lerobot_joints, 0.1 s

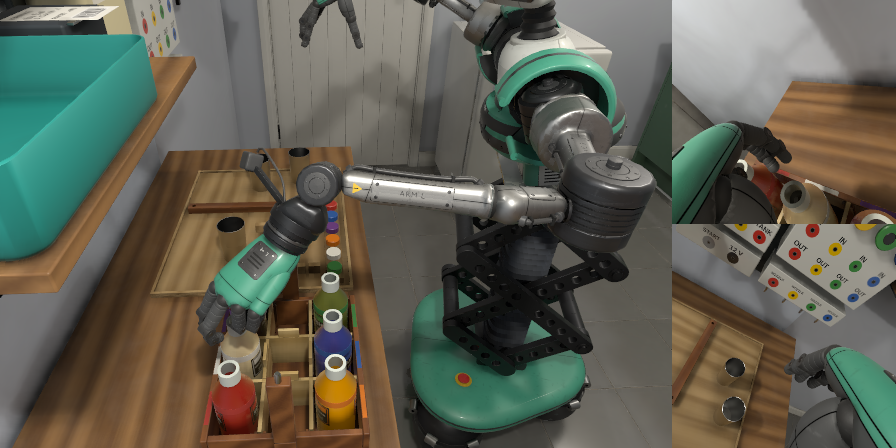R joints 126 25 -76 100 -99 100 -107, 484 -4 371, 0 0 -100, 100 0 0, 96, tips 15 -12 123, 21 106 124, 4 106 125, -13 107 122, -28 104 102. L joints 79 95 -65 92 66 -63 67, 507 610 171, 22 -14 -97, -52 -85 0, 63, tips 15 -8 125, 24 -86 125, 6 -85 125, -10 -40 66, -21 -39 59. Torso joints 194. Base. Camera 299 1026 641, 14 -80 -58, -99 -17 0
{"right_j1.pos": 125.7, "right_j2.pos": 25.1, "right_j3.pos": -76.4, "right_j4.pos": 99.9, "right_j5.pos": -99.4, "right_j6.pos": 100.0, "right_j7.pos": -107.3, "right_grip.pos": 100, "right_thumb_x.pos": 14.9, "right_thumb_y.pos": -12.0, "right_thumb_z.pos": 123.1, "right_index_x.pos": 21.1, "right_index_y.pos": 105.6, "right_index_z.pos": 124.2, "right_middle_x.pos": 3.9, "right_middle_y.pos": 106.3, "right_middle_z.pos": 125.3, "right_ring_x.pos": -12.5, "right_ring_y.pos": 106.7, "right_ring_z.pos": 121.6, "right_little_x.pos": -28.1, "right_little_y.pos": 104.4, "right_little_z.pos": 102.2, "left_j1.pos": 79.2, "left_j2.pos": 94.5, "left_j3.pos": -65.3, "left_j4.pos": 92.1, "left_j5.pos": 66.0, "left_j6.pos": -62.7, "left_j7.pos": 67.4, "left_grip.pos": 66, "left_thumb_x.pos": 14.8, "left_thumb_y.pos": -7.7, "left_thumb_z.pos": 124.7, "left_index_x.pos": 24.2, "left_index_y.pos": -85.8, "left_index_z.pos": 125.5, "left_middle_x.pos": 6.1, "left_middle_y.pos": -85.4, "left_middle_z.pos": 125.2, "left_ring_x.pos": -9.7, "left_ring_y.pos": -39.9, "left_ring_z.pos": 65.9, "left_little_x.pos": -21.5, "left_little_y.pos": -39.2, "left_little_z.pos": 59.1, "t1.pos": 193.6, "forward.pos": 0.0, "left.pos": 0.0, "turn_left.pos": 0.0}

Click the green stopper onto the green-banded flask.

{"right_j1.pos": 125.7, "right_j2.pos": 25.2, "right_j3.pos": -76.4, "right_j4.pos": 99.9, "right_j5.pos": -99.4, "right_j6.pos": 100.0, "right_j7.pos": -107.4, "right_grip.pos": 100, "right_thumb_x.pos": 14.9, "right_thumb_y.pos": -12.0, "right_thumb_z.pos": 123.1, "right_index_x.pos": 21.1, "right_index_y.pos": 105.6, "right_index_z.pos": 124.2, "right_middle_x.pos": 3.9, "right_middle_y.pos": 106.3, "right_middle_z.pos": 125.3, "right_ring_x.pos": -12.6, "right_ring_y.pos": 106.7, "right_ring_z.pos": 121.6, "right_little_x.pos": -28.2, "right_little_y.pos": 104.3, "right_little_z.pos": 102.2, "left_j1.pos": 80.4, "left_j2.pos": 93.4, "left_j3.pos": -63.1, "left_j4.pos": 93.4, "left_j5.pos": 64.7, "left_j6.pos": -67.0, "left_j7.pos": 67.8, "left_grip.pos": 66, "left_thumb_x.pos": 15.2, "left_thumb_y.pos": -6.9, "left_thumb_z.pos": 124.7, "left_index_x.pos": 24.2, "left_index_y.pos": -85.9, "left_index_z.pos": 125.5, "left_middle_x.pos": 6.1, "left_middle_y.pos": -85.2, "left_middle_z.pos": 125.2, "left_ring_x.pos": -9.8, "left_ring_y.pos": -40.1, "left_ring_z.pos": 65.3, "left_little_x.pos": -21.2, "left_little_y.pos": -38.9, "left_little_z.pos": 58.7, "t1.pos": 193.6, "forward.pos": 0.1, "left.pos": 0.0, "turn_left.pos": 0.0}
